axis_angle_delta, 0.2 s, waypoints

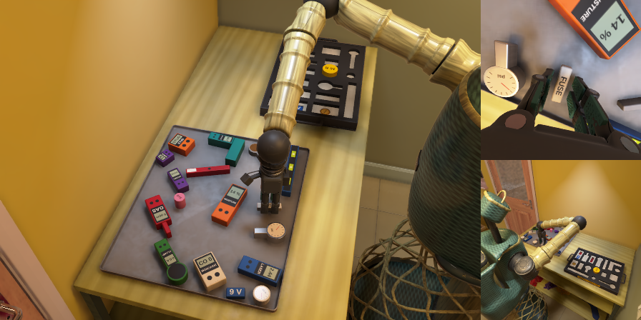R 556 149 835, 0 0 -100, 36 -93 0, 37. Base. Camera 326 936 1899, 26 -63 -73, -93 -38 0

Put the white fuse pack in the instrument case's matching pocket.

position: 0.0 0.0 0.0; gripper: 1.7
base: 0.0 0.0 0.0
